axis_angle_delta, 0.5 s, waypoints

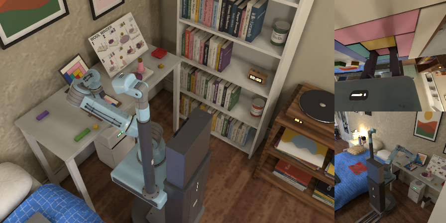R 529 -149 27, -30 2 -95, -6 -100 0, 29. Base. Camera -537 758 1393, 37 -57 -73, -84 -54 -1

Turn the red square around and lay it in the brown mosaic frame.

position: 0.0 0.5 0.3; rotation: 1.00 -0.05 0.01 14.8; gripper: 2.9
